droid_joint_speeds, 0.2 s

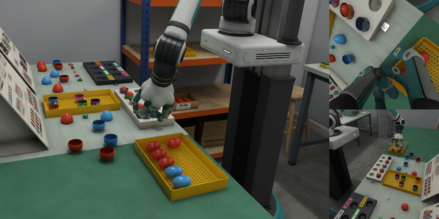R joints -43 49 87 -21 58 -18, 516 323 83, 6 -36 -93, 27 90 -33, 20, tips 0 29 98, 31 -10 147, 5 -12 115, -6 -11 115, -31 -10 147. Torso joints 714. Camera 815 1249 527, -32 -86 -39, -94 33 5

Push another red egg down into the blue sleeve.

[0.00, 0.16, -0.39, 0.51, 0.03, 0.19, 0.86, 0.000, 0.000, 0.000, 0.000, 0.000, 0.000, 0.000, 0.000, 0.000, 0.000, 0.000, 0.000, 0.000, 0.000, 0.000, 0.000]
